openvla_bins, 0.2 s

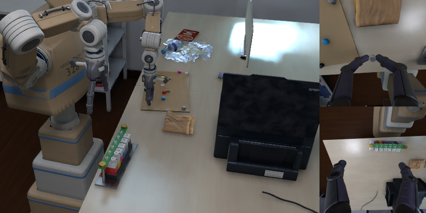R -207 -27 1333, -2 84 55, 25 -52 81, 126, tips 0 -74 146, 0 74 147. L -46 -25 1856, -2 83 55, -21 54 -82, 14, tips 0 15 146, 0 -16 147. Base. Camera 1094, 2 -84 -55

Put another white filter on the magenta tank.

128 128 128 128 128 128 255 128 128 128 128 128 128 112 141 96 127 155 147 0 128 128 128 128 128 127 128 128 128
